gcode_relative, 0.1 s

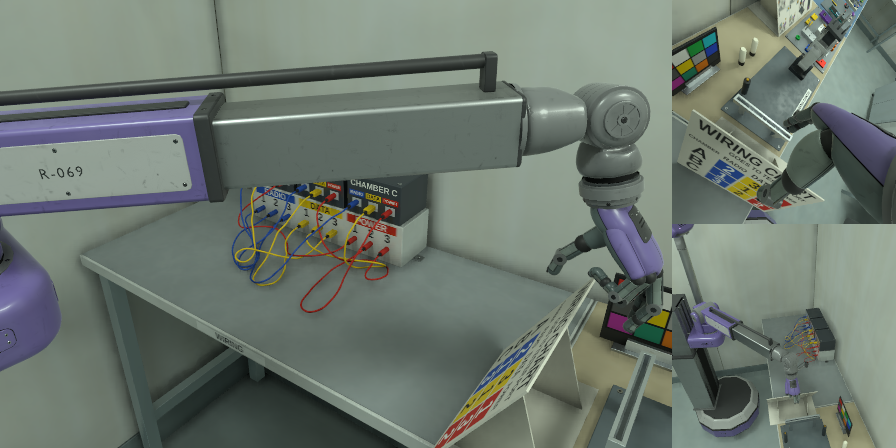R 633 -554 1026, -5 37 -93, 13 -92 -37, 93, tips 15 -7 122, 24 102 120, 7 102 123, -9 31 78, -18 32 70. Base. Camera 7 -732 1423, 62 64 -46, 71 -70 -2

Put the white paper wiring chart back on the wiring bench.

G91 G1 X-0.1 Y-0.2 Z-4.8 A0.0 B0.0 C0.0 S75.0
M100 (thumb) 0.0 3.5 0.1
M100 (index) -0.1 -2.0 0.5
M100 (middle) 0.0 -3.8 0.1
